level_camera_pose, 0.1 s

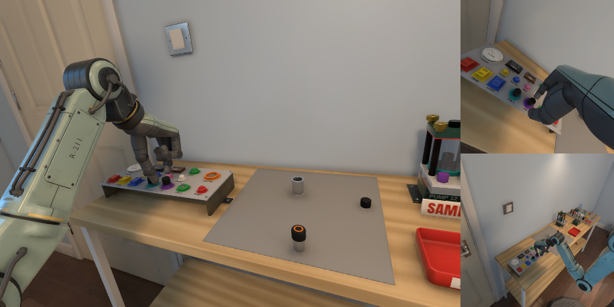R -202 237 558, -1 100 0, 42 0 91, 15, tips 19 31 149, 21 80 150, 8 52 83, -13 49 76. Camera 333, -4 35 93, 99 12 0
R450559389499600500542500591015t500500500i500500500m500500500r500500500

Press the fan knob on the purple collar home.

R449561386499600500542500591014t500502500m500501504r500500503
